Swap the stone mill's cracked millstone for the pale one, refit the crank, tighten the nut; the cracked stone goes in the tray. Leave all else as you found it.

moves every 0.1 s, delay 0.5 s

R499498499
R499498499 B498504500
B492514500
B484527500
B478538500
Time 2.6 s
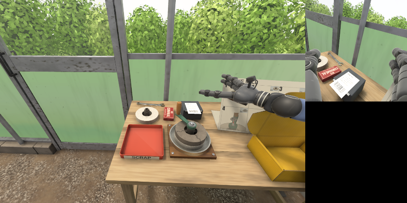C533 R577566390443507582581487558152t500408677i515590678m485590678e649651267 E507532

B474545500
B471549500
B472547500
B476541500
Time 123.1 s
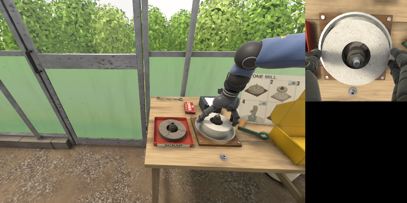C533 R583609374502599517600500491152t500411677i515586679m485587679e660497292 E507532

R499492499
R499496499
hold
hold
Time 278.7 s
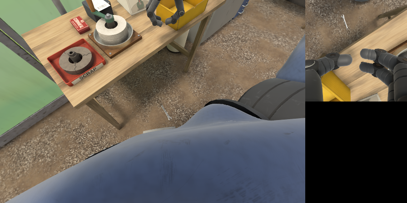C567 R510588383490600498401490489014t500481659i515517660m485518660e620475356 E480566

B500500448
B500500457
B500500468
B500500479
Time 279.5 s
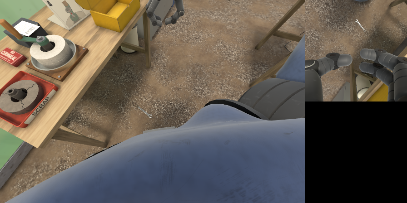C567 R509588383490599498401490489014t500481659i515517660m485518660e620475356 E480566

hold
R499508498500499500500t500494500i500507500m500506500
R497520497500497500500e500519513
R496530497501496499500e497529520
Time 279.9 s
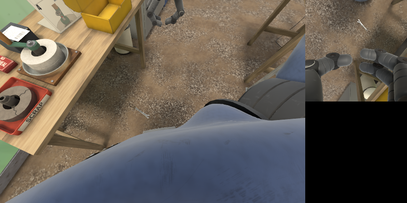C567 R509588383490599498401490489014t500481659i515517660m485518660e620475356 E480566

R496535496501496499500
R495540495501495499500
R495545494501494499500e488521518
R494551494501494499500e486523520
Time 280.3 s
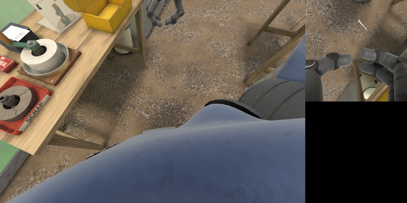C567 R509590383490600498401490489016t500480659i515518660m485519660e620476357 E480566

R494551495501494500500e484526520
R494551495501493500500e484527520
R495551495501493500500e484528519
R495552495502494499500e482531520
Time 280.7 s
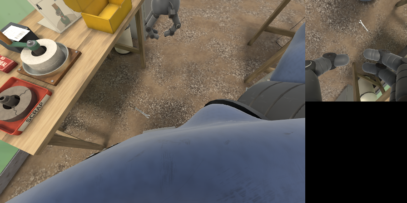C567 R508605382492600498402492482026t500475659i515524660m485524660e616486365 E480566

R494551495502494499500e481531519
R494551494501493499500e481533518
R495551494501493500500e481533516
R494551495501494500500e480534515
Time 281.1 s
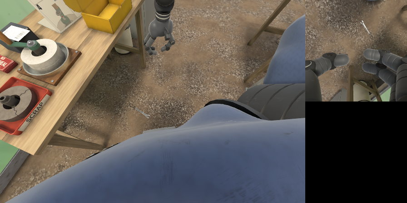C567 R505628380494600498404493472027t500475659i515524660m485524660e608495374 E480566

R494551495501494499500e479535515
R493552494501493499500e477537514
R493551494501493500500e480538511
R492551494501494500500e477537510
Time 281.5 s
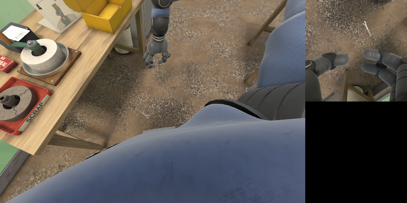C567 R503652378496600499407496463027t500475659i515524660m485524660e598508383 E480566

R491550494501494500500
R489549493501493500500
R489550492501493500500
R488550493501494500500e473539504
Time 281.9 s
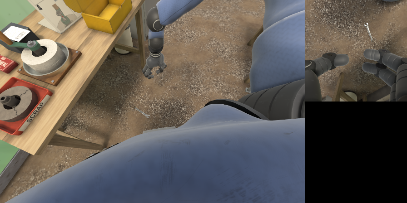C567 R501672377497600499411497455027t500475659i515524660m485524660e587523390 E480566

R487550493501494500500e470537503
R486549492501494500500e473539501
R485548492501494500500e475540499
R485549491500494500500e473541497
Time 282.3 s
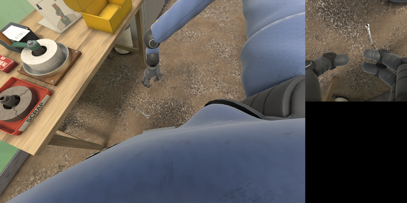C567 R497698374499600499416498445027t500475659i515524660m485524660e576539394 E480566

R484547491500494500500e475541495
R483546491501494500500e489550491
R482545491501494501500e502563485
R482545491501494501500e503561483
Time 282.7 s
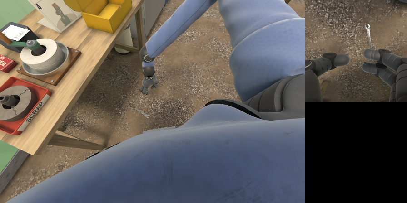C567 R491720371500600500422499438027t500475659i515524660m485524660e563555396 E480566

R481546490501494501500e502563479
R480547490501495500500e498561476
R481546490501495500500e487549478
R481543491501494501500e476536482
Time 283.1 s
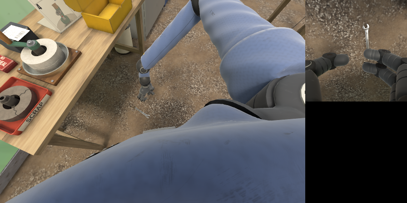C567 R485739368500600499427500432027t500475659i515524660m485524660e553575394 E480566

R483538492501495501500e477529484
R486530494501496501500e488530483
R490521495e498527484
R494513497501499501500e499518489
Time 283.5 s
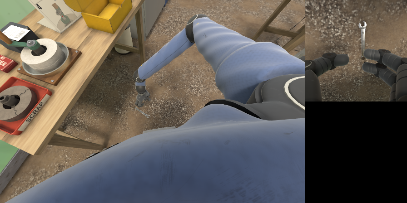C567 R476763364500600499434500425027t500475659i515524660m485524660e553602385 E480566

R497505499e499508495
R499501500
R500499500500500500500
R500498499
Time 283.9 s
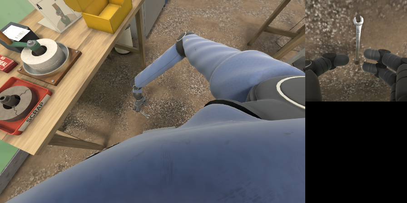C567 R469780360500600499440500420027t500475659i515524660m485524660e544616377 E480566

hold
hold
R500499500
R501499501
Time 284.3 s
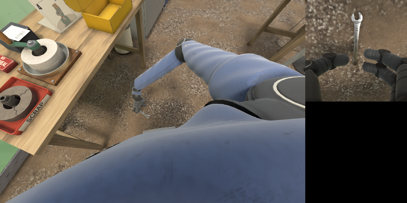C567 R467785360500600500441500419027t500475659i515524660m485524660e543620375 E480566

hold
hold
R500499500
hold
hold
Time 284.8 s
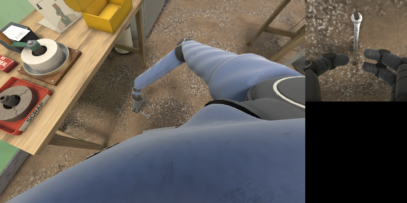C567 R467784360500600500441500419027t500475659i515524660m485524660e543620375 E480566

R500506500
R499515499
R499527498500499500500
R499537499
R499540499501499500500e482525480
R499538499e481524479
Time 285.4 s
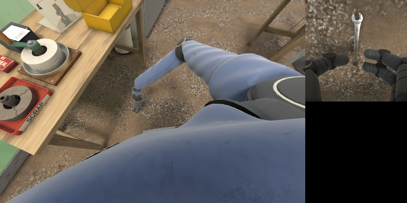C567 R467785360500600500441500419027t500475659i515524660m485524660e544620375 E480566

R498532499e484522480
R500527500
R500521500
R500515500
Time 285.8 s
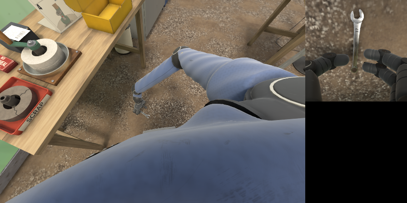C567 R467798360500600499442500419027t500475659i515524660m485524660e540628369 E480566

R500509499
hold
hold
R500498500
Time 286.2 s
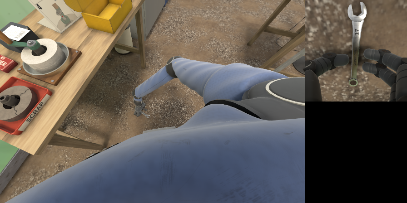C567 R467812360500600500442500418027t500475659i515524660m485524660e532637361 E480566

R501499500
hold
R501501499
R500503499e501506494
R500504499e502509492
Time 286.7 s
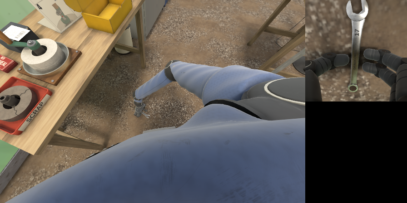C567 R467816360500600500442500418027t500475659i515524660m485524660e530640358 E480566

R500504500e503509491
R500504501500500500500
R500504500
R500505499
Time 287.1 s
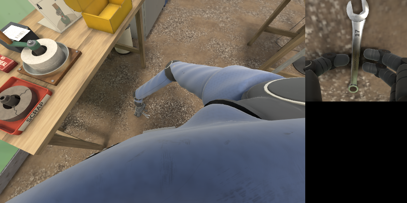C567 R467816360500600500442500418027t500475659i515524660m485524660e531640358 E480566

R500499500
hold
R500499500
hold
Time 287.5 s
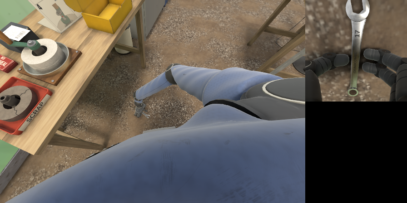C567 R467819360500600500442500418027t500475659i515524660m485524660e531644355 E480566

hold
hold
Rt500503500i500499500m500499500
Rt500506500i500495500m500495500
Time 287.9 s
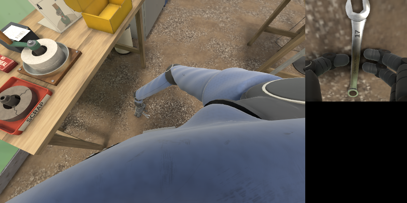C567 R467819360500600500442500418027t500475659i515524660m485524660e531644354 E480566

hold
R500500500t500504500i500495500m500495500
Rt500503500i500495500m500495500
Ri500495500m500495500
Rt500503500i500495500m500495500
Rt500498500i500501500m500495500
Rt500502498i500498499m500498499
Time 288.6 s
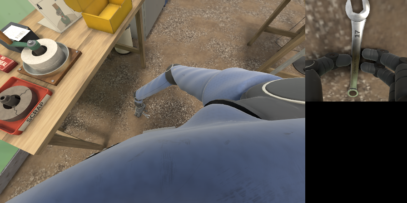C567 R467819360500600500442500418018t500480659i515520660m485520660e531644354 E480566

hold
R501499500t500504498i500497499
hold
R500500500t500503499
R500500500m500498499
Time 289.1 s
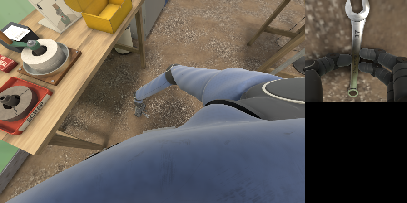C567 R467819360500600500442500418013t500480659i515516660m485515660e531644354 E480566

Rt500502500
hold
hold
hold
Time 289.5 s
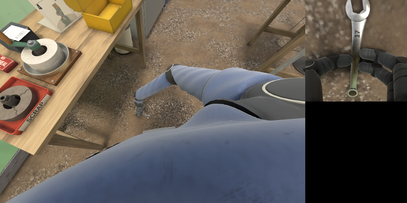C567 R467819360500600500442500418012t500481658i515516660m485515660e532644354 E480566

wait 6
R500497500
R500493500
R500490500i500497499
R500488500t500503499m500498499
R500483500i500497499
R500477500t500504498i500496498m500497499
R500475501t500505498m500496499
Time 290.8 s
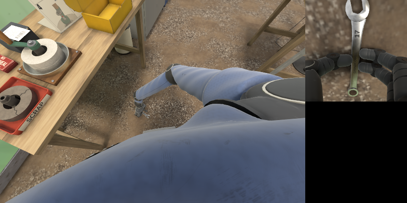C567 R467818360500600500442500418011t500481658i515515660m485515659e532644355 E480566

R501477500i500495498
R500479500t500506497m500495498
R500482500t500507497i500494498e504490509
R500489499i500494497m500494497e500493506
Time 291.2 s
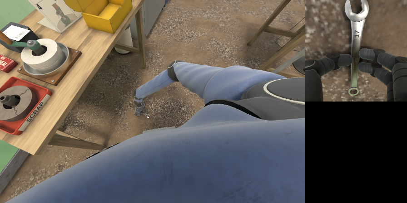C567 R467814359500600500442500418011t500482659i515515660m485515659e535641358 E480566

hold
Rt500508496i500493496m500493497
hold
R500498500t500509495i500491496m500492497
